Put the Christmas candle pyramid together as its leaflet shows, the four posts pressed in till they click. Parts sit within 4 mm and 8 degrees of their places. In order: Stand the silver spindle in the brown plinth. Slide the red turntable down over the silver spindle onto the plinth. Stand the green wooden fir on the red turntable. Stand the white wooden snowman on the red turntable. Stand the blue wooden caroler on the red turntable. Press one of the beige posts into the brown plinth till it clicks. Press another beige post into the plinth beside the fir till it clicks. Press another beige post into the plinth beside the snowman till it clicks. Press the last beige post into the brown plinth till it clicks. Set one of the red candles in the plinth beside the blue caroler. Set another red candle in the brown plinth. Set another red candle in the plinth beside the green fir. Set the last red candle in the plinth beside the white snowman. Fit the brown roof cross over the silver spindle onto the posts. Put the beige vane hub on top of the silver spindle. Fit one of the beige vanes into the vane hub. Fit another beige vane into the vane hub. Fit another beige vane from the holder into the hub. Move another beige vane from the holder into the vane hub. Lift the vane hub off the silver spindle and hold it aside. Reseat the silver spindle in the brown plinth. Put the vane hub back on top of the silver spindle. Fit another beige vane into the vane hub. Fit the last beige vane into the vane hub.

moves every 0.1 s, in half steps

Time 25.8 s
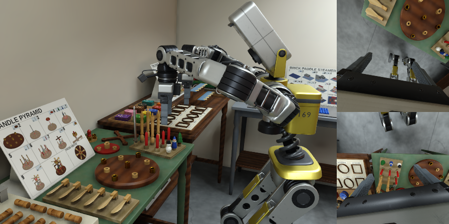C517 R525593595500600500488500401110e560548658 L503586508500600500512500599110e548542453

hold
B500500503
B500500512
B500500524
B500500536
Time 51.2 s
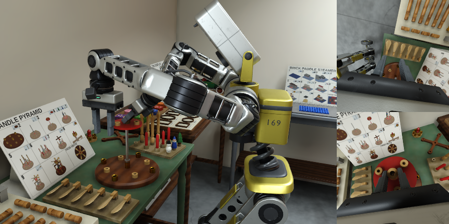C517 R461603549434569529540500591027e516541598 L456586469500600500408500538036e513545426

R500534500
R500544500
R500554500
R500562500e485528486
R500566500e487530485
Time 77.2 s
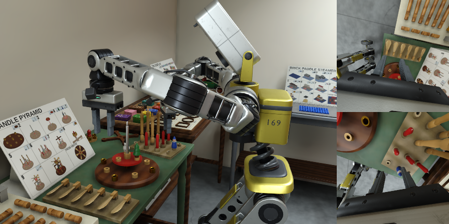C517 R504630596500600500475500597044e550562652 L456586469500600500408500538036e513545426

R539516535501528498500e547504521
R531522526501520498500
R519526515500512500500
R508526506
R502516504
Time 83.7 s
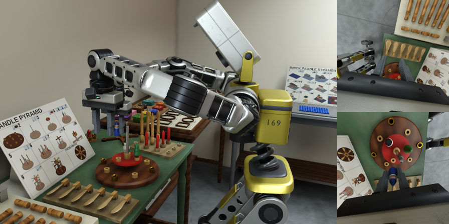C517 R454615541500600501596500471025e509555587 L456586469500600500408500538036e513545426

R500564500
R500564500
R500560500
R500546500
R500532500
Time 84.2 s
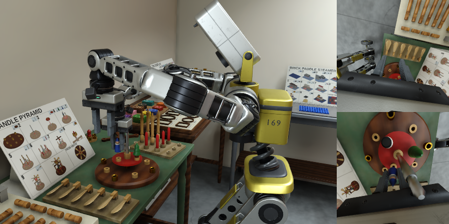C517 R454631541500600501596500471025e508563587 L456586469500600500408500538036e513545426

R502516501
hold
hold
hold
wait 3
R501506498499498502500
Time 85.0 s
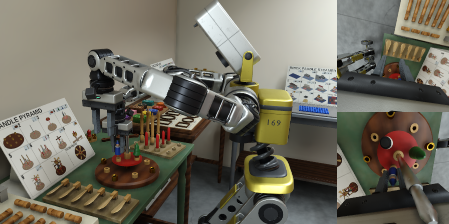C517 R454633541500600500596500471025e508564587 L456586469500600500408500538036e513545426

R501512498
R500514500
R500516500
R501516498
R501514498501502498500
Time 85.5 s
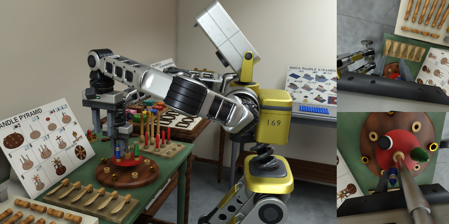C517 R454637541500600500596500472025e508566588 L456586469500600500408500538036e513545426

R498510499
hold
R500500500
hold
hold
R500500500500500500514
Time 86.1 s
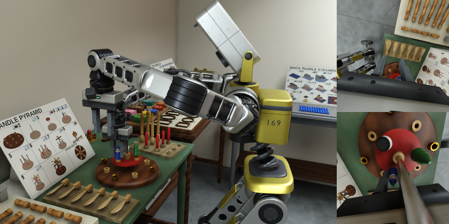C517 R454638541500600501596500471025e507567587 L456586469500600500408500538036e513545426

hold
hold
hold
R500482500
R500462500
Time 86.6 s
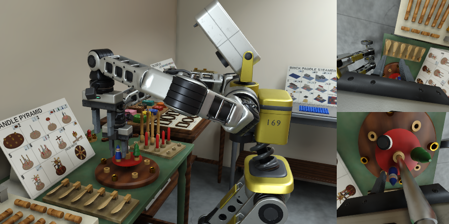C517 R454637541500600501596500471039e508566587 L456586469500600500408500538036e513545426

R500436500
R500416500
R500406500
R502408501
R502416504
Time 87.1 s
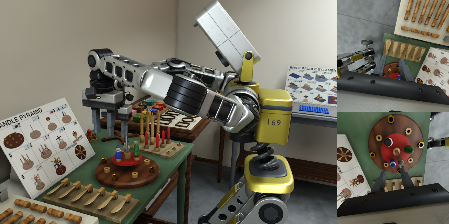C517 R454614541500600501596500471039e510555587 L456586469500600500408500538036e513545426

R502428507500498500500
R505442516500496500500
R511452526500494500500
R513464535500492500500
R517476543500490500500
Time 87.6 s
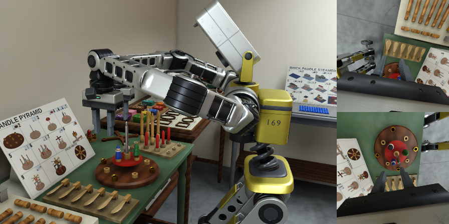C517 R457599547500600500597500476039e512547592 L456586469500600500408500538036e513545426

R520488553500488497500
R524498564501486498500
R532508577500484500500
R536514588500480500500
R538518595498478499500e541498592
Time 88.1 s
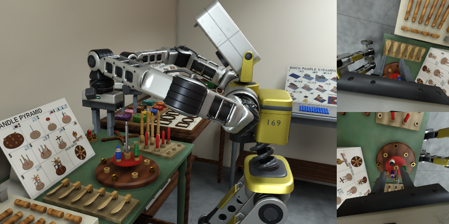C517 R464599566500600500600500491039e519545613 L456586469500600500408500538036e513545426

R539518598500478500500
R540516599501478498500
R539518598501478498500
R538518599501478498500
R539518598498478499500
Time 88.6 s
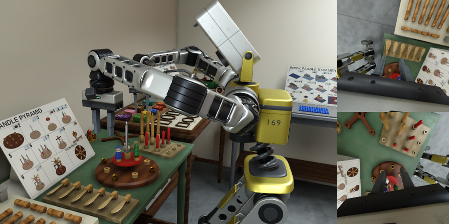C517 R475604593500600500599500512039e533548636 L456586469500600500408500538036e513545426

R540518596500478500500
R538518592501480498500
R530520579501484498500
R522524560500486500500
R513528535
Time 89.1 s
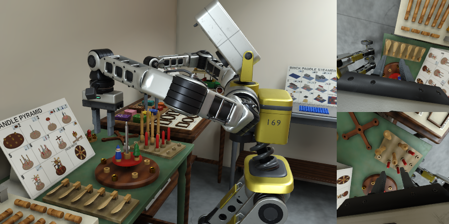C517 R484609616500600500595500530039e548554650 L456586469500600500408500538036e513545426

R506526515501498498500
R502516504
hold
hold
hold
R501500498
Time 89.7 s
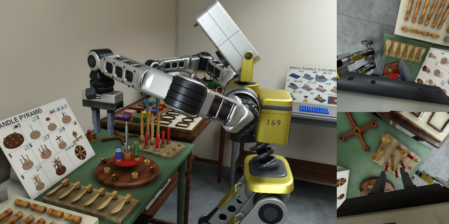C517 R485613618501600500595499531039e549556651 L456586469500600500408500538036e513545426

R504500498 B502500500
R508500499 B505500500
R514500498 B508500500
R518500496 B509500500
R522500494e518492506 B511500500
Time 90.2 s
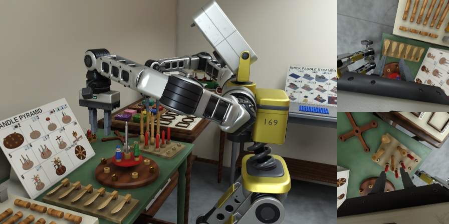C517 R485613618500600500595500530039e548556652 L453586469500600500408500538036e510545427

R525500494e520494507 B513500500
R526500495 B514500500
R528502493 B514500500
R529500495 B515500500
R529498495 B515500500
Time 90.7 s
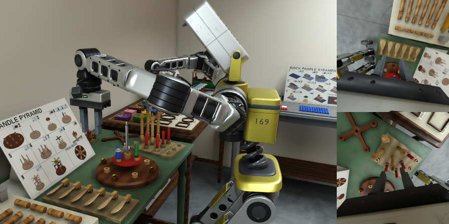C517 R485613618500600500595500531039e546556656 L446586471500600500408500538036e502545428

R526500495 B515500500
R526500495 B513500500
R525500494 B512500500
R522500494 B511500500
R515500497 B509500500
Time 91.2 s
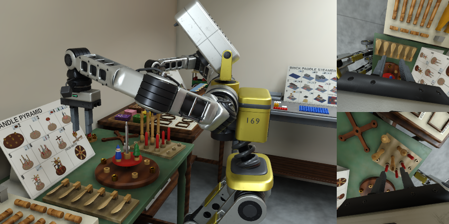C517 R485613618500600500595500531039e544557660 L438586472500600500408500538036e495545430

R511500499 B507500500
R510500497 B504500500
hold
hold
R503512500
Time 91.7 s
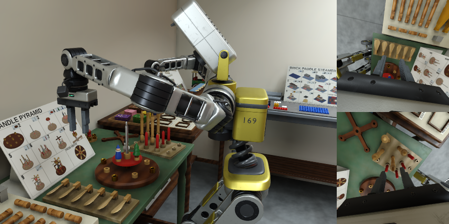C517 R485613618500600500595500531039e543558660 L437586473500600500408500538036e493545430

R503526500499498502500
R502540501
R500550500500500500500
R500554500
R500550500
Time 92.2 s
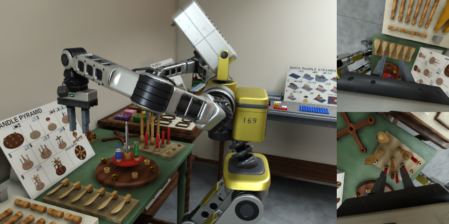C517 R485625618500600500595500531039e543562661 L437586473500600500408500538036e493545430

R500538500
R500526500
R500512500
hold
R500500500
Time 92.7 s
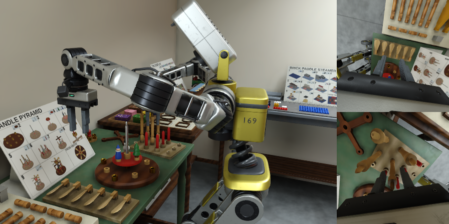C517 R485631618500600500595500531039e542564661 L437586473500600500408500538036e493545430

R500500500500500500461
hold
hold
hold
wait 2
R500482500
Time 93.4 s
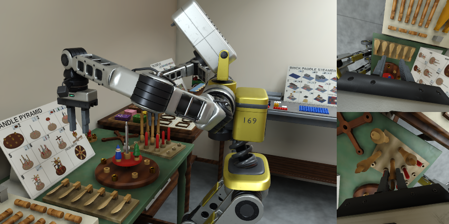C517 R485631618500600500595500531018e542564661 L437586473500600500408500538036e493545430

R500462500
R498444499
R498432496e499474494
R492434491e493470492
R487444485500498500500e481474488
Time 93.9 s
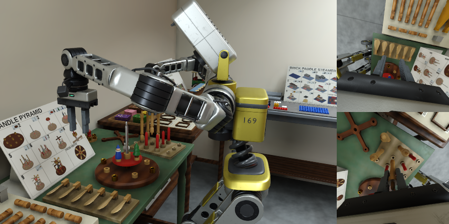C517 R485616617500600500595500531018e542558660 L437586473500600500408500538036e493545430

R480454477500496500500e471478485
R473464472500496500500e465474480
R467476465500496500500
R457486457500496500500
R448496446500494500500
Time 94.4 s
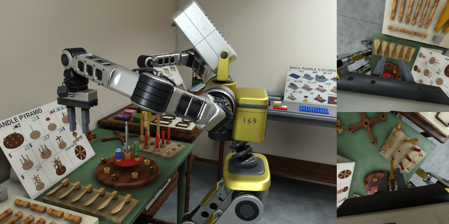C517 R478607610500600500594500534018e531552654 L437586473500600500408500538036e493545430

R440502437500492500500
R436506429499492502500
R437508421499492502500
R440508417500492503500
R444508412500492503500
